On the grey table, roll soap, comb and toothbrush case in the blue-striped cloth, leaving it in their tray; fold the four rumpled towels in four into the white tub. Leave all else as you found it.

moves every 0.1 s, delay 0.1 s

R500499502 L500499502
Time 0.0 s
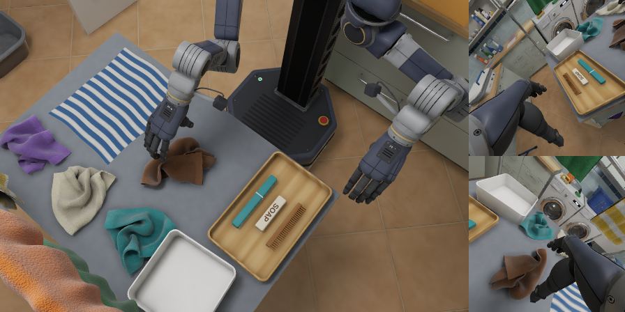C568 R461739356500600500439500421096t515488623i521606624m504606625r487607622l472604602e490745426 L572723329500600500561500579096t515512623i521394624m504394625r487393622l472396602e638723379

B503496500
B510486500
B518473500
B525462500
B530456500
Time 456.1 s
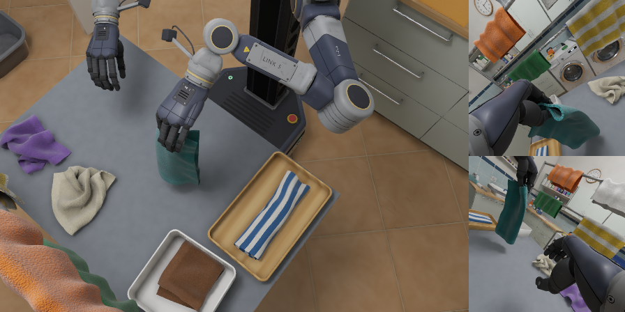C568 R422730395508586450492450414051t515514624i521579626m504580626r488580621l473582610e392689517 L464702343481594472552534578001t514458623i522445627m504437626r488428621l473423609e557692355

hold
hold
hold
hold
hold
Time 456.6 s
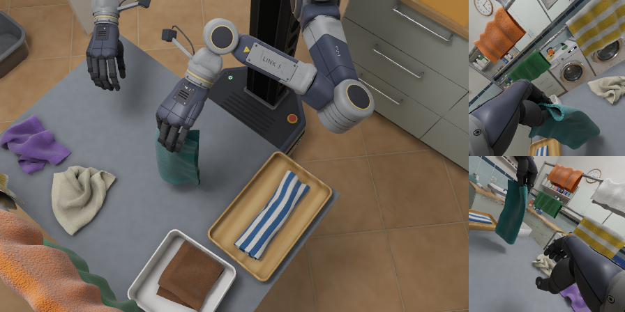C568 R422730395508586450492450414051t515514624i521579626m504580626r488580621l473582610e392689517 L464702343481594472552534578001t514458623i522445627m504437626r488428621l473423609e557692355

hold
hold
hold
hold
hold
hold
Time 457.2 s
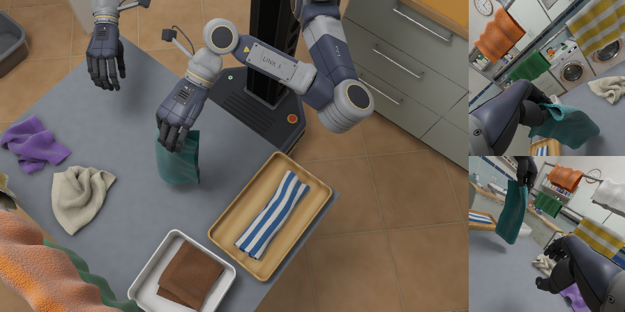C568 R422730395508586450492450414051t515514624i521579626m504580626r488580621l473582610e392689517 L464702343481594472552534578001t514458623i522445627m504437626r488428621l473423609e557692355

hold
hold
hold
L504498494500501500500e507499501
L508496487500502500500
R501499501 L512494481500502500500
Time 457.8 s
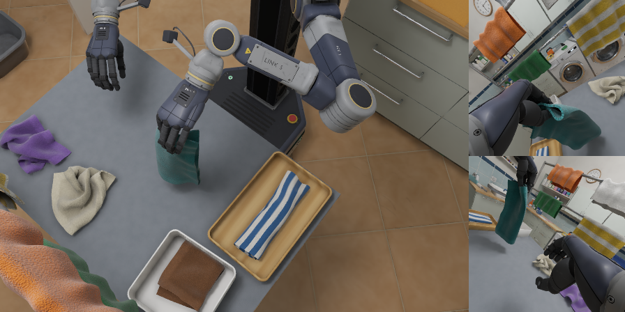C568 R422730395508586450492450414051t515514624i521579626m504580626r488580621l473582610e392689517 L464702341481594472553534578001t514458623i522445627m504437626r488428621l473423609e558691355

L514493477500503500500
L515492473500504500500
L516491473499504500500e518502505
L516491473499503500500
L515492473500503500500
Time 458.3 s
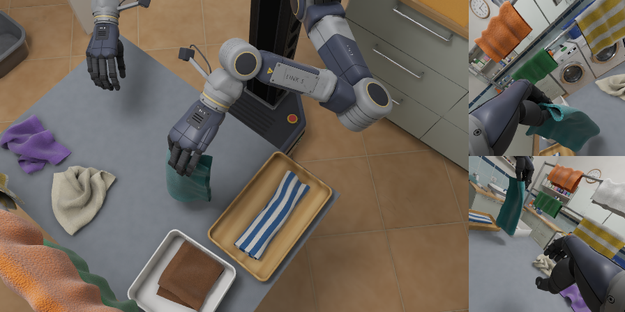C568 R422729395508586450492450414051t515514624i521579626m504580626r488580621l473582610e392689517 L472698327480594473558534574001t514458623i522445627m504437626r488428621l473423609e568694357

L515492473500504501500
L514491472500504501500
L513494472500503500500
L510495473499503500500
L506497474499503501500
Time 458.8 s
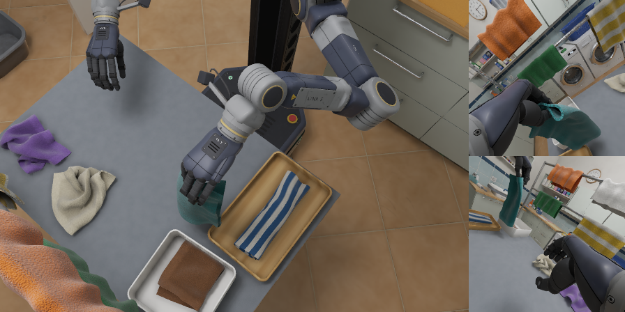C568 R422730395508586450492450414051t515514624i521579626m504580626r488580621l473582610e392689517 L479694312478594475562534570001t514458623i522445627m504437626r488428621l473423609e572696359

L503499474499503501500
L501500474499504501500e495500498
L500500475498504501500
L499501475498503501500
L499502476499503501500
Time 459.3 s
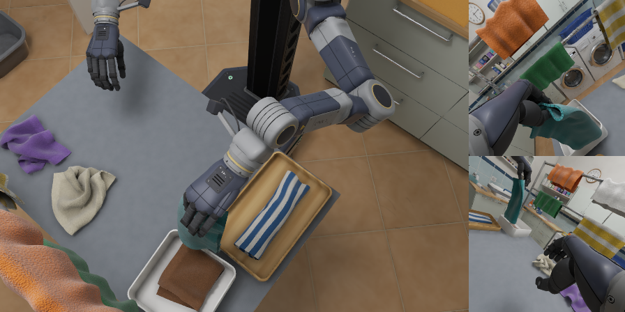C568 R422730395508586450492450414051t515514624i521579626m504580626r488580621l473582610e392689517 L480694297475593475567536565001t514457623i522445627m504437626r488428621l473423609e570697358

L500506480499502501500
L499509485499502501500
L499512490
L500513494
L500514497
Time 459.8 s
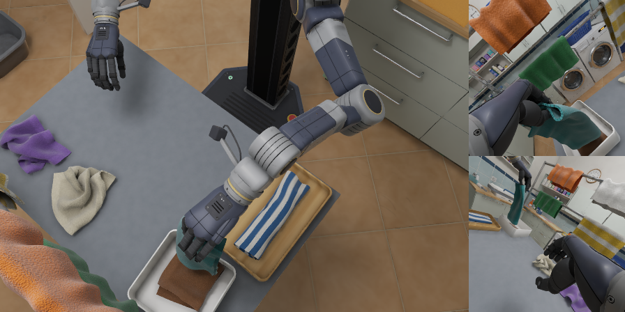C568 R422730395508586450492450414051t515514624i521579626m504580626r488580621l473582610e392688517 L479699287472593475569537563001t514457623i522445627m504437626r488428621l473423609e566699357

L499515499
L499514500
L500513500e501505501
L500507500
hold
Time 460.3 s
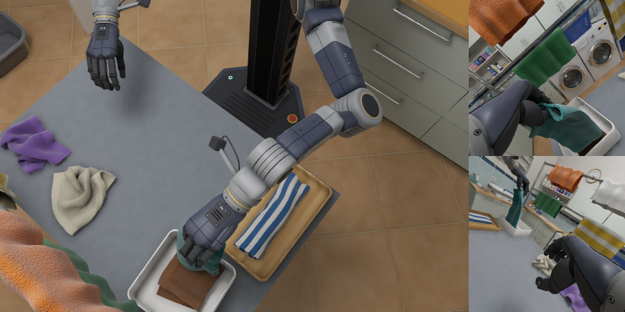C568 R422730395508586450492450414051t515514624i521579626m504580626r488580621l473582610e392688517 L479707286473593475569537563001t514457623i522445627m504437626r488428621l473423609e566704358

hold
hold
hold
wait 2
L498505498
L495510494499499501500
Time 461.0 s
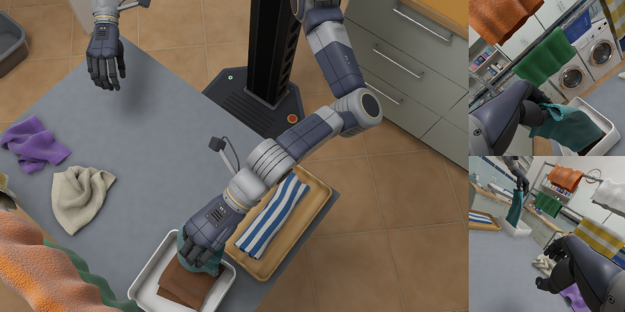C568 R422730395508586450492450414051t515514624i521579626m504580626r488580621l473582610e392689517 L478707286473593475568537563001t514457623i522445627m504437626r488428621l473423609e566704358

L493514491499498501500
L492515489499497501500
L492515488498497502500
L491515489497497502500
L492515488497497502500
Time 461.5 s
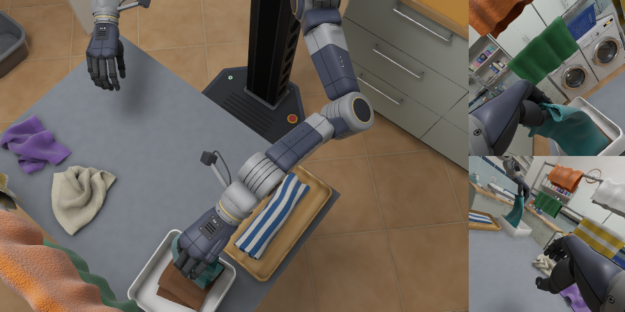C568 R422730395508586450492450414051t515514624i521579626m504580626r488580621l473582610e392689517 L474715280472592472565540564001t514457623i522445627m504437626r488428621l473423609e562708358

L491515488498498502500
L491514488498498502500
L491514489497498502500
L492515488497497502500
L492515488497497503500e489505500
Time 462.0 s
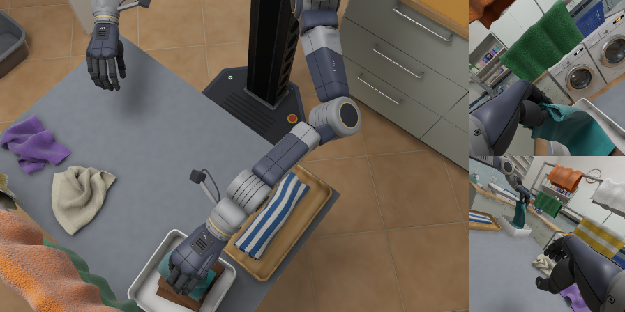C568 R422730395508586450492450414051t515514624i521579626m504580626r488580621l473582610e392689517 L469723273470589467561545565001t514457623i522445627m504437626r488428621l473423609e556712358

L492515489497498503500
L492515489497498503500
L492515489497497503500
L492515489496497502500
L492515489496498502500
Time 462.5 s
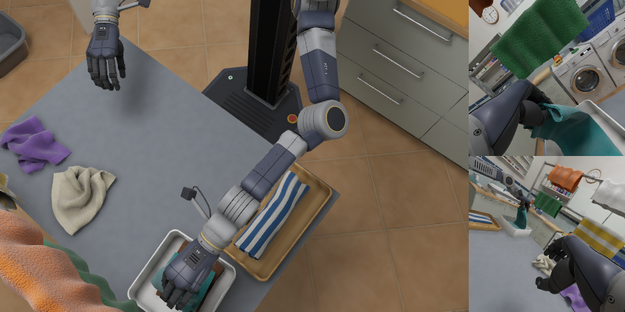C568 R422730395508586450492450414051t515514624i521579626m504580626r488580621l473582610e392688517 L464732266467586461555551566001t514457623i522445627m504437626r488428621l473423609e550715358

L492515490497498503500
L493514491497498503500
L494511492497498502500
L497506496
hold
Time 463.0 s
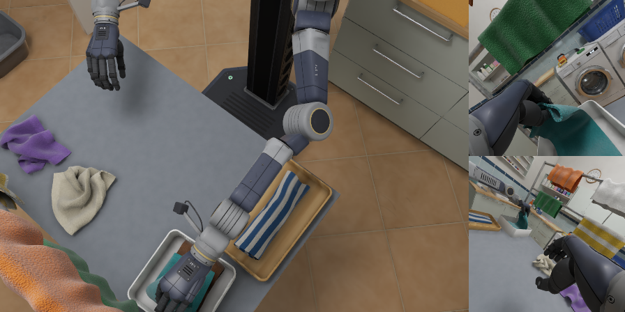C568 R422730395508586450492450414051t515514624i521579626m504580626r488580621l473582610e392688517 L460740259465582455551557565001t514457623i522445627m504437626r488428621l473423609e541717359

hold
hold
hold
hold
L500498503
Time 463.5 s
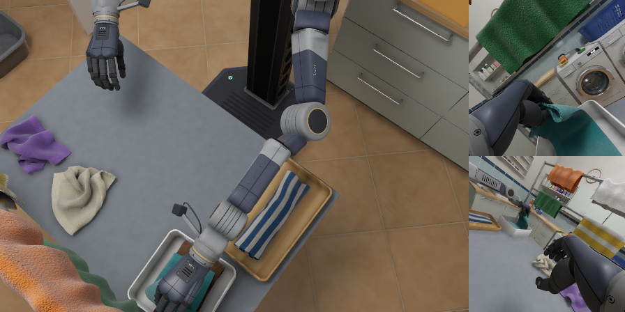C568 R422730395508586450492450414051t515514624i521579626m504580626r488580621l473582610e392688517 L460741259465582455550557565001t514457623i522445627m504437626r488428621l473423609e541717359

hold
hold
hold
L503502506500499500500
L505505510500498500500
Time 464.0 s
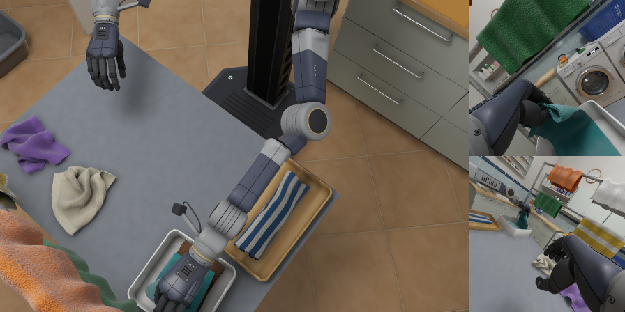C568 R422730395508586450492450414051t515514624i521579626m504580626r488580621l473582610e392688517 L460740259465582454550557565001t514457623i522445627m504437626r488428621l473423609e541717359

L507506512500498500500e513509503
L507506513500498500500e512511504
L507507513500497500500e509514506
L506507512500497500500
L507508512500498500500
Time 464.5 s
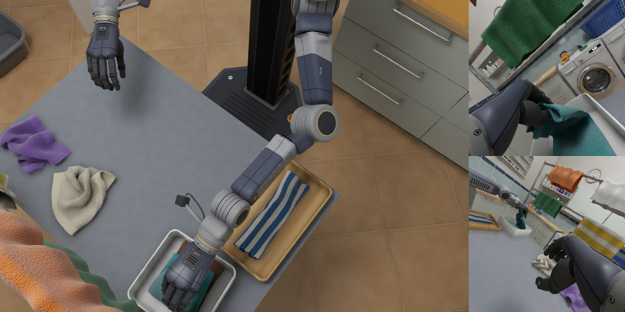C568 R422730395508586450492450414051t515514624i521579626m504580626r488580621l473582610e392688517 L463744265468582453547557567001t513457623i522445627m504437626r488428621l473423609e548724361

L507508512501498500500
L507508511501497500500
L506508511
L506509511501498499500
L506510511501498499500
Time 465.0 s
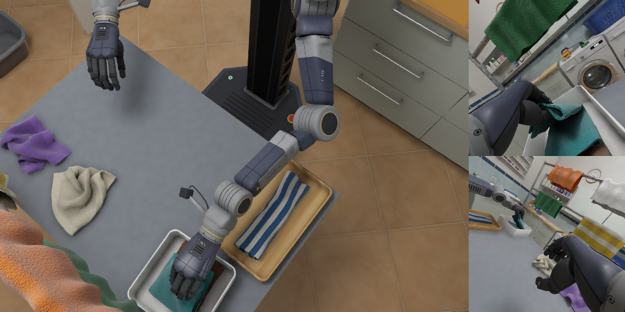C568 R422730395508586450492450414051t515514624i521579626m504580626r488580621l473582610e392688517 L466749271470583452544556570001t513457623i522445627m504437626r488428621l473423609e551732366

L505511510
L505511509501499499500
L504510508
L504508507501499500500
L503505504
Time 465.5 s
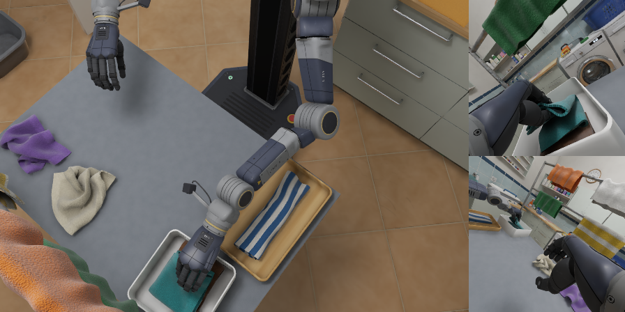C568 R422730395508586450492450414051t515514624i521579626m504580626r488580621l473582610e392688517 L469755276472584453543555572001t513457623i522445627m504437626r488428621l473423609e552738371

hold
hold
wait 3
L501499500
hold
hold
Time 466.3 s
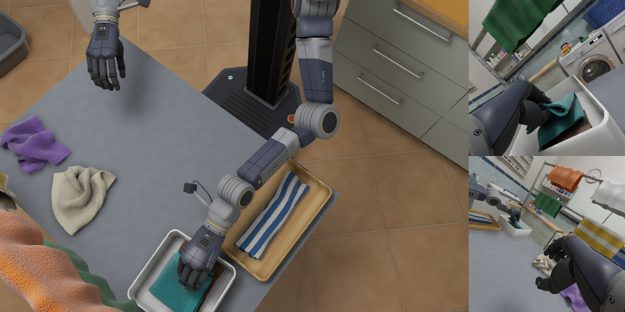C568 R422730395508586450492450414051t515514624i521579626m504580626r488580621l473582610e392688517 L469756276472584453543554572001t513457623i522445627m504437626r488428621l473423609e552739371

hold
L500493500
L500486498500501499500
L499480497500502499500
L500479497501503500500
L500477498501503500500
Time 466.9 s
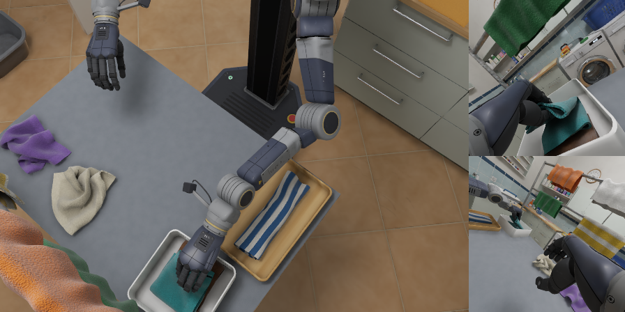C568 R422730395508586450492450414051t515514624i521579626m504580626r488580621l473582610e392688517 L469751275472584454545554571001t513457623i522445627m504437626r488428621l473423609e553736369

L500477497500503500500e503482489
L500477498500503499500e503481489
L501476499501503499500
L501474501502503499500
L502473502502503499500
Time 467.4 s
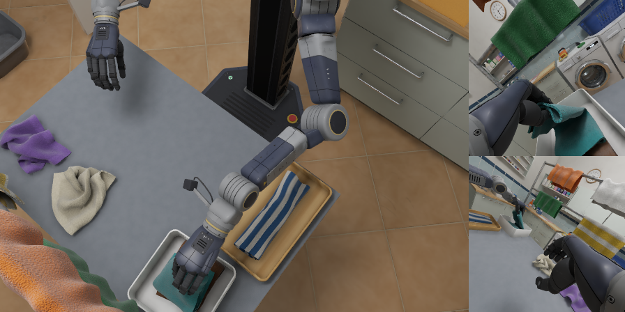C568 R422730395508586450492450414051t515514624i521579626m504580626r488580621l473582610e392689517 L469739273470585457549552570001t513457623i522445627m504437626r488428621l473423609e555727364

L503471503502503498500
L504471503503503498500
L503471503503503498500
L504472503503503498500e501479493
L504472505502504498500e501479493
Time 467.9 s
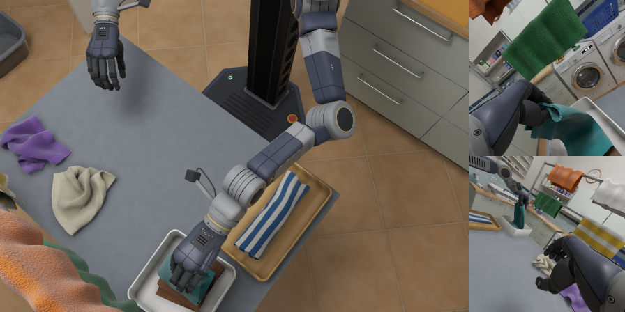C568 R422730395508586450492450414051t515514624i521579626m504580626r488580621l473582610e392689517 L470725274471588463555547569001t513457623i522445627m504437626r488428621l473423609e556718360

L505472505502504498500e501481495
L505472507502503498500e500482495
L506473508502503498500
L507473509502503499500
L508474509502503499500
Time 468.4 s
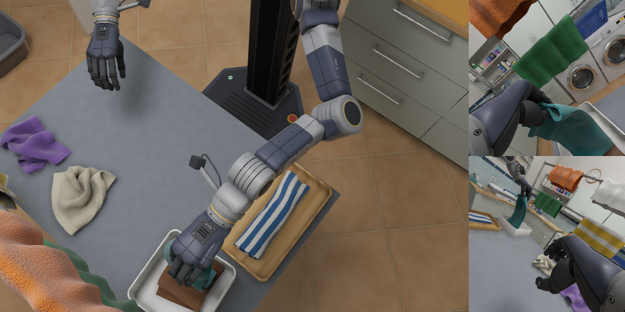C568 R422730395508586450492450414051t515514624i521579626m504580626r488580621l473582610e392688517 L472710277472591468561542567001t514457623i522445627m504437626r488428621l473423609e557708357

L508474510502503498500
L508475510502503498500
L509478512502502499500
L511482514501502499500
L512488516e511495501
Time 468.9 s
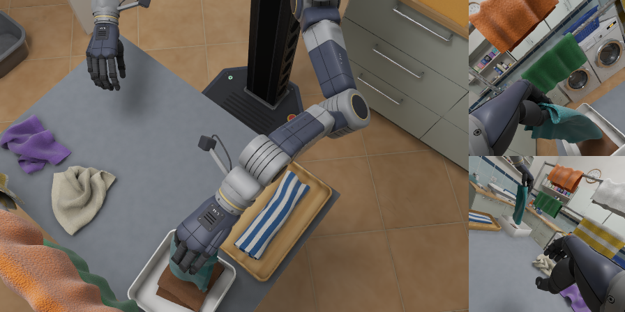C568 R422730395508586450492450414051t515514624i521579626m504580626r488580621l473582610e392688517 L476697283473592473565538566001t513457623i522445627m504437626r488428621l473423609e559701356

L512494516e515499503
L512498517501501500500
L512501517
L511503516
L510504514
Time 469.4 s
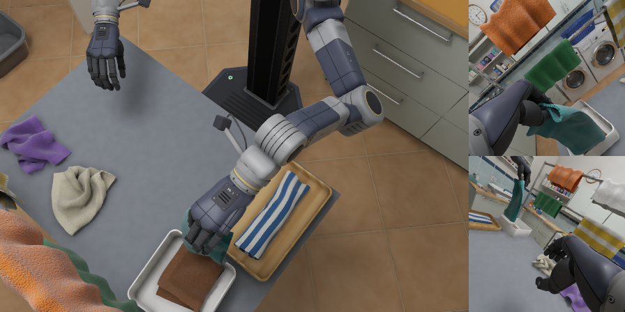C568 R422730395508586450492450414051t515514624i521579626m504580626r488580621l473582610e392688517 L483694291473593474567538565001t514457623i522445627m504437626r488428621l473423609e567701358

L508506511
L506508509
L504510506
L503510504
L501506502
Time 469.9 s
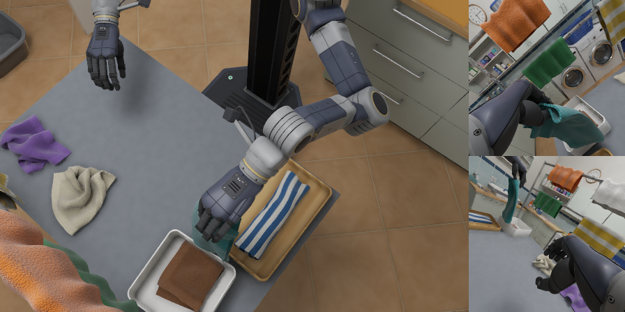C568 R422730395508586450492450414051t515514624i521579626m504580626r488580621l473582610e392688517 L487698296473593474567537565001t513457623i522445627m504437626r488428621l473423609e572706360

hold
hold
hold
hold
hold
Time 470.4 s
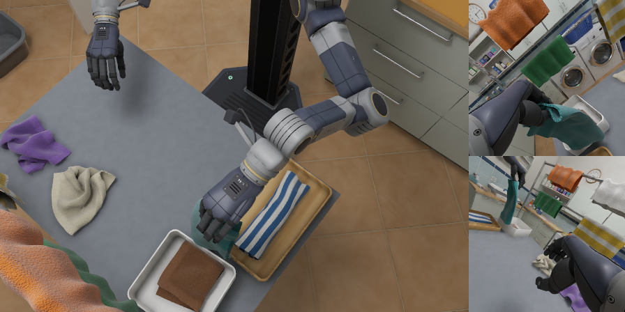C568 R422730395508586450492450414051t515514624i521579626m504580626r488580621l473582610e392688517 L487700297473593474567537565001t513457623i522445627m504437626r488428621l473423609e572708360

hold
L499504499
L497510495
L494514492499499500500
L492514490
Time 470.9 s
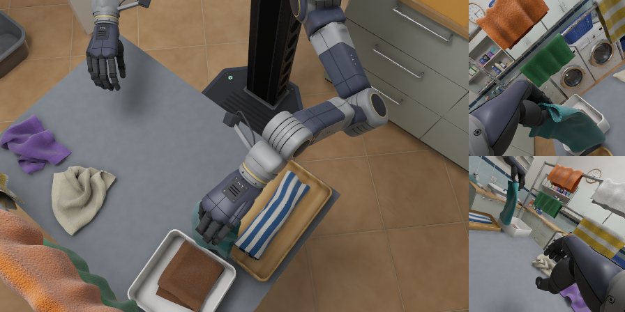C568 R422730395508586450492450414051t515514624i521579626m504580626r488580621l473582610e392688517 L486702295473593474567537565001t513457623i522445627m504437626r488428621l473423609e571709360

L491512488499499501500e492502498
L491510487499499501500
L491509487499498501500
L490509487499498501500
L490510487498499502500
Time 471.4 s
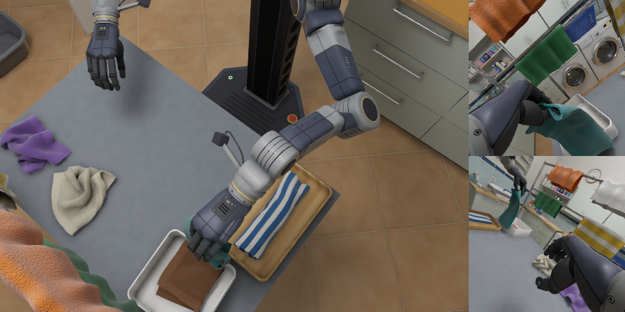C568 R422730395508586450492450414051t515514624i521579626m504580626r488580621l473582610e392688517 L481709288473592472565539566001t513457623i522445627m504437626r488428621l473423609e567711360

L491511487498499502500
L491511488498499501500
L491511489498498501500
L491511489498498502500
L491512488498499502500
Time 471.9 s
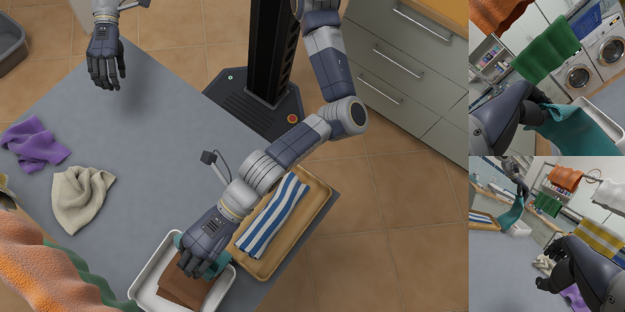C568 R422730395508586450492450414051t515514624i521579626m504580626r488580621l473582610e392688517 L475715280472591469562542566001t513457623i522445627m504437626r488428621l473423609e561713359

L491512488498499502500
L492511488498499502500
L493510490498499501500
L494508493e493499499
L496504497499499501500
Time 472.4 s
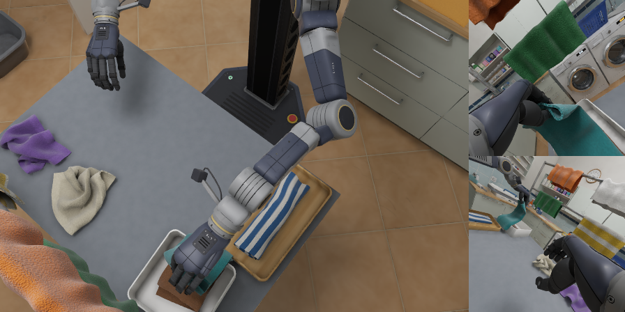C568 R422730395508586450492450414051t515514624i521579626m504580626r488580621l473582610e392688517 L470722273469589466560546566001t513457623i522445627m504437626r488428621l473423609e555715359

L499500499
L501499501
hold
hold
hold
hold
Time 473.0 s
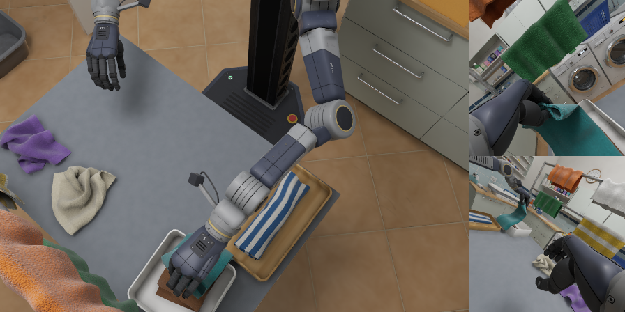C568 R422730395508586450492450414051t515514624i521579626m504580626r488580621l473582610e392688517 L469723272469588465559547566001t513457623i522445627m504437626r488428621l473423609e555715358

L497500496499500501500
L493501492497499502500
L491501490496498503500
L491501488496498503500
L491501488496498503500
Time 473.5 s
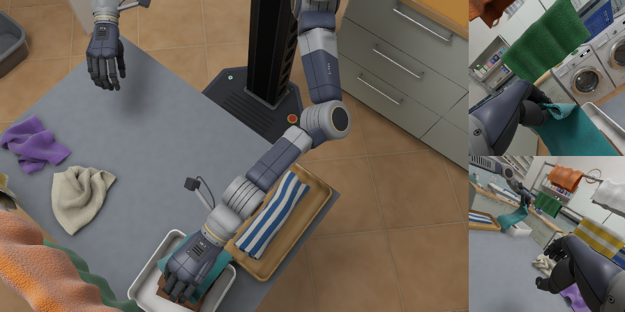C568 R422730395508586450492450414051t515514624i521579626m504580626r488580621l473582610e392688517 L467724269467586461556551565001t513457623i522445627m504437626r488428621l473423609e552716358

L491501489496498503500
L491502489496497504500
L491503489495497504500
L491505489495497504500
L492505490494497504500
